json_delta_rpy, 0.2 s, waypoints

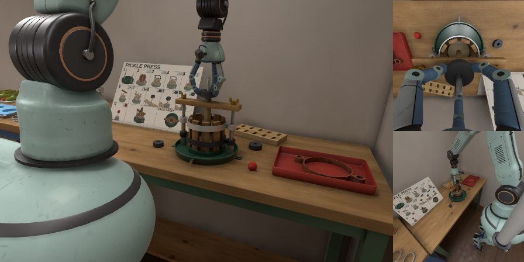R 459 -71 218, 0 0 -100, 48 88 0, 49, tips 0 -31 146, 30 17 146, -28 16 146. Base. Camera -321 -384 366, 86 39 -32, 42 -91 2

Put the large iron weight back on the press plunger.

{"arm": {"position": {"x": 0.1, "y": 0.0, "z": -6.5}, "rotation": {"roll": 0.0, "pitch": -0.1, "yaw": 0.0}, "grip": 0.24, "thumb": {"thumb_x": 0.0, "thumb_y": 6.5, "thumb_z": -2.0}, "index": {"index_x": -9.5, "index_y": -5.5, "index_z": -2.5}, "middle": {"middle_x": 7.5, "middle_y": -4.5, "middle_z": -2.5}}, "base": {"forward": 0.1, "left": 0.1, "turn_left": 0.0}}
